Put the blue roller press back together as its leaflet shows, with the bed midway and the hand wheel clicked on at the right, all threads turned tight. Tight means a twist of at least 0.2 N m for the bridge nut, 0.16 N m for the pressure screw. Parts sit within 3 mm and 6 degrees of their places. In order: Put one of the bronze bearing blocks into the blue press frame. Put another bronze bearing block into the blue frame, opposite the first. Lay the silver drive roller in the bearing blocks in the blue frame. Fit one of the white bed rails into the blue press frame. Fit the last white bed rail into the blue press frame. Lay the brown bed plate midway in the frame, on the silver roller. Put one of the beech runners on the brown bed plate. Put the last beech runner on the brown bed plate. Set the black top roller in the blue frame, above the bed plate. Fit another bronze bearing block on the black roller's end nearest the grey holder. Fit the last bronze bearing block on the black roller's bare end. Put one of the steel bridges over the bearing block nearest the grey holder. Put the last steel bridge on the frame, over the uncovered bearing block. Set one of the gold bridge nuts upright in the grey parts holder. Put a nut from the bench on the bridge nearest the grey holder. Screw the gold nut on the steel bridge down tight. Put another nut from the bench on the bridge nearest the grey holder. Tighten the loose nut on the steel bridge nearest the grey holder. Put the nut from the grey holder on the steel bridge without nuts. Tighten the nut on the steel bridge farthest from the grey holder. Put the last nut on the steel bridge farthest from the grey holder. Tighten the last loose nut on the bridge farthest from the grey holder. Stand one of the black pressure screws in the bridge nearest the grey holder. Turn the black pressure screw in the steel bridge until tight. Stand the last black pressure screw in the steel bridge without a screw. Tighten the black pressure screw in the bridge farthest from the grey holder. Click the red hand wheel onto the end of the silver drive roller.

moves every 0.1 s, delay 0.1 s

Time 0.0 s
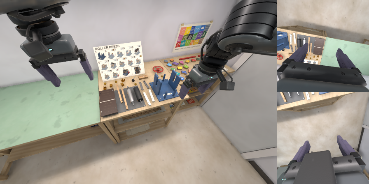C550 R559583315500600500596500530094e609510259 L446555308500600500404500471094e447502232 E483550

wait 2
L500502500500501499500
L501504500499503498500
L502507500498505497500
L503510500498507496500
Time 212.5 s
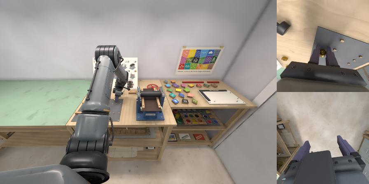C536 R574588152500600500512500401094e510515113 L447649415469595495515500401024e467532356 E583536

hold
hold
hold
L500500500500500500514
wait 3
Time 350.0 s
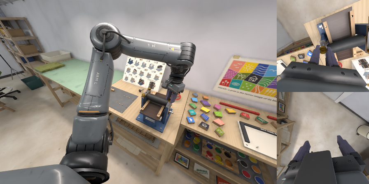C536 R574588152500600500512500401094e510515113 L547595355500600500452500588023e473515341 E583536

L498503501
L498506501
L499508500
hold
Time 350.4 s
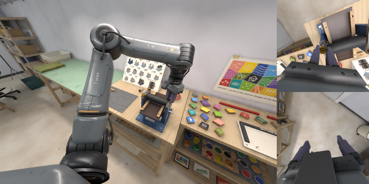C536 R574588152500600500512500401094e510515113 L547597355499600500452500588023e473516342 E583536

hold
L501500500
hold
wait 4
L499503500500499499500
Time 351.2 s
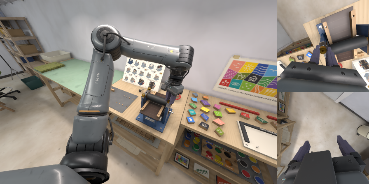C536 R574588152500600500512500401094e510515113 L547598355499600500452500588023e473516343 E583536

L499506500
L499507500
L500505500
L500503500
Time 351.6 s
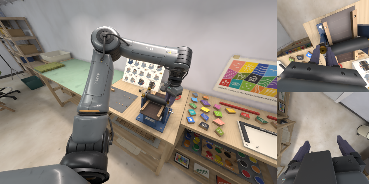C536 R574588152500600500512500401094e510515113 L546600355500600500452500587023e472517344 E583536

hold
hold
hold
L500504500
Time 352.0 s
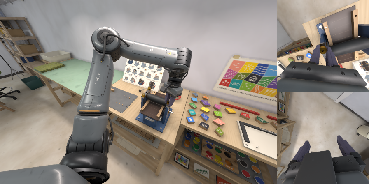C536 R574588152500600500512500401094e510515113 L546601355500600500452500587023e472518345 E583536

L500507500500504500500
L500505500500522500500
L500502500500541500500e499498498
L500502500500550500500e499500500
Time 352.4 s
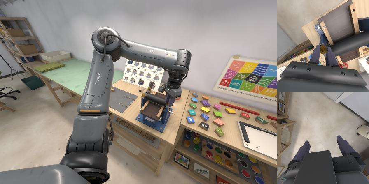C536 R574588152500600500512500401094e510515113 L546602355500600500473500596023e472518345 E583536

L500502500500553500500
L500502500500553500500e500500500
L500502500500552500500e499502502
L500502500500552500500e499503503
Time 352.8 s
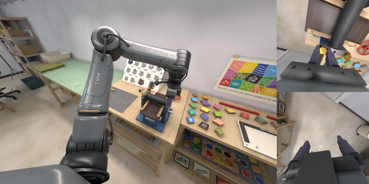C536 R574588152500600500512500401094e510515113 L546602355500600500549500587023e472517344 E583536

L500502500500552500500
L500502500500552500500e499501501
L500502500501552499500
L500502500501553499500e499502503
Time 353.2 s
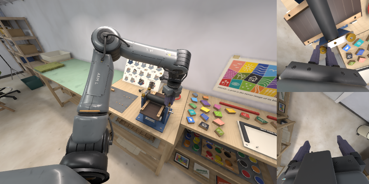C536 R574588152500600500512500401094e510515113 L546602355500600500596500526023e472517344 E583536

L500501500500553500500
L500501500500552500500e500501501
L500501500500552500500e500503502
L500501500500552500500e500503502
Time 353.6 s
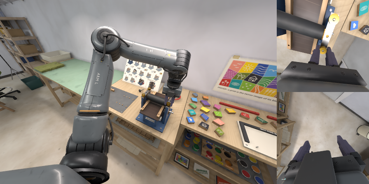C536 R574589152500600500512500401094e510515113 L546603355500600500581500441023e472517344 E583536

L500501500501552500500e500501501
L500501500501552500500
L500501500500552500500e500500500
L500501500500552500500e500502502
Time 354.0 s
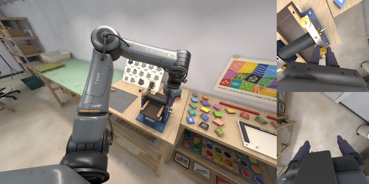C536 R574588152500600500512500401094e510515113 L546603355500600500524500403023e472517344 E583536

L500501500500552500500e500503503
L500501500500552500500
L500501500500551500500e500501500
L500501500500551500500
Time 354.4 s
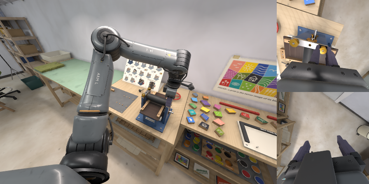C536 R574588152500600500512500401094e510515113 L546603355500600500440500420023e472517344 E583536

L500501500500552500500e500502503
L500501500500552500500
L500501500500550500510
L500501500500539500500e500495495
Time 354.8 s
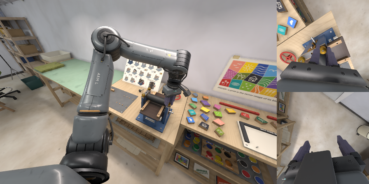C536 R574589152500600500512500401094e510515113 L546603355500600500403500477023e472517344 E583536

L500501500500528500500
L500500500501524500500
L501500500501523499500e501488486
L501500500500517500500e503482477
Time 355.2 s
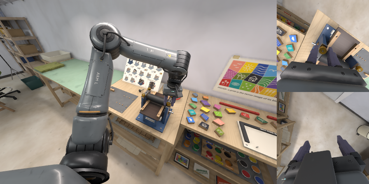C536 R574589152500600500512500401094e510515113 L546603355500600500403500522033e472515342 E583536

L499499500500508500500
hold
L500500500
hold
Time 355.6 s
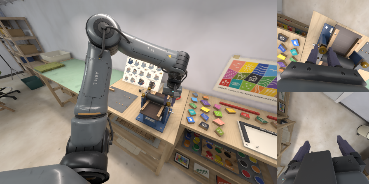C536 R574588152500600500512500401094e510515113 L546603355501600500406500534033e473510336 E583536

L501500500500487500500e499507509
L500500500499465500500e497519524
L499500500499450500500
L500500500500446500500e499515516
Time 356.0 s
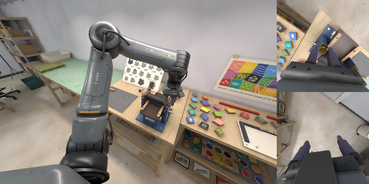C536 R574588152500600500512500401094e510515113 L546603355501600499400501499033e472514341 E583536

L500500500500446500500
L500500500500446500500
L500500501500445501500e501505504
L500501500499445500500
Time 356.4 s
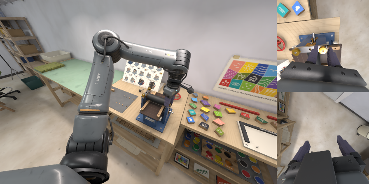C536 R574589152500600500512500401094e510515113 L546603355501600500434501425033e471520347 E583536

L500500500500446500500e500501501
L500500500500446500500
L500500500500446500500e500501501
L500500500500446500500e500496496
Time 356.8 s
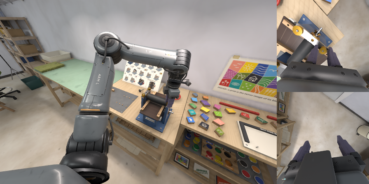C536 R574588152500600500512500401094e510515113 L546603355501600500511500401033e472521348 E583536

L500500500500445500500
L500500500500445500500e500501501
L500500500499446500500e500498498
L500500500500446500500
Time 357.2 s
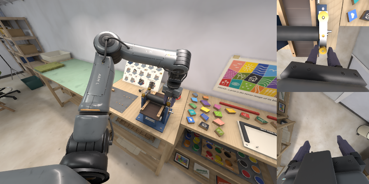C536 R574588152500600500512500401094e510515113 L546603355500600500581500442033e472521348 E583536

L501500500500445500500e500499500
L500500500500445500500
L500500500500446500500e500498498
L500500500500446500500
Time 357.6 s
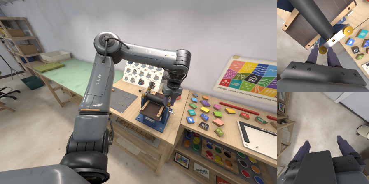C536 R574589152500600500512500401094e510515113 L546603355500600500598500522033e472521348 E583536

L500499500500446500500e500499498
L500500500499445500500e499499499
L500500500499445500500e499500501
L500500500500446500500e500500500
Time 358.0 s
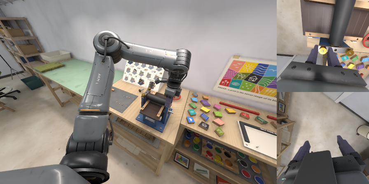C536 R574588152500600500512500401094e510515113 L546603355500600500549500587033e472521347 E583536

L500500500500446500500
L500500500500445500500e500499500
L500500500500445500482
L500500500500446500500e500501501
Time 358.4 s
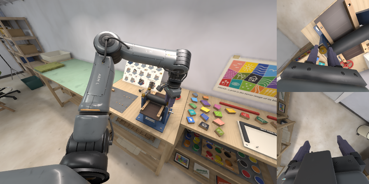C536 R574589152500600500512500401094e510515113 L546603355500600500468500595033e472521348 E583536

L500501500499458500500e499498497
L500500500499480500500
L500499500500508500500
L500499500500534500500
